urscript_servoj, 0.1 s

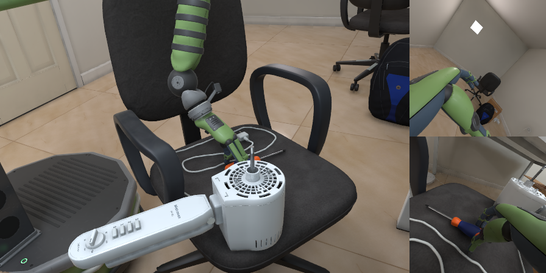R joints 46 88 -27 96 -148 42 -131, 214 -625 456, 14 -5 -99, -41 -91 -1, 54, tips 19 26 147, 23 95 144, 6 96 144. L joints -21 51 1 139 -4 -83 56, 533 -87 1014, 38 -88 -27, -92 -36 -12, 118, tips 15 27 141, 23 -110 144, 6 -110 144. Torso joints 525. Camera -432 -980 987, 72 47 -52, 50 -86 -10
servoj([0.7971, 1.5377, -0.4629, 1.6833, -2.5793, 0.7312, -2.2853]) # right
rq_move(138) # right
set_thumb([0.019, 0.026, 0.147]) # right
set_index([0.023, 0.095, 0.144]) # right
set_middle([0.006, 0.096, 0.144]) # right
servoj([-0.3579, 0.8973, 0.0096, 2.4275, -0.0738, -1.4458, 0.9688]) # left
rq_move(0) # left
set_thumb([0.015, 0.027, 0.141]) # left
set_index([0.023, -0.110, 0.144]) # left
set_middle([0.006, -0.110, 0.144]) # left
set_torso([0.525])

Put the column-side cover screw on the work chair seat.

servoj([0.7882, 1.5076, -0.4646, 1.7225, -2.5901, 0.7380, -2.2784]) # right
rq_move(139) # right
set_thumb([0.019, 0.027, 0.147]) # right
